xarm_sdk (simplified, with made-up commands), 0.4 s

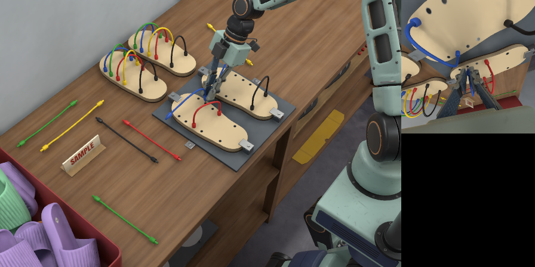R 554 -19 73, 10 44 -89, -98 20 -1, 10. Base. Camera -46 761 1191, 38 -46 -80, -77 -63 0
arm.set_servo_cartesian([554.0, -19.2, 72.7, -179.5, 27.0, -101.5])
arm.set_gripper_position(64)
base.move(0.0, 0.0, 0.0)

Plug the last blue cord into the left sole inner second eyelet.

arm.set_servo_cartesian([554.2, -19.3, 64.5, -180.1, 27.4, -101.7])
arm.set_gripper_position(0)
base.move(-0.1, 0.0, 0.0)
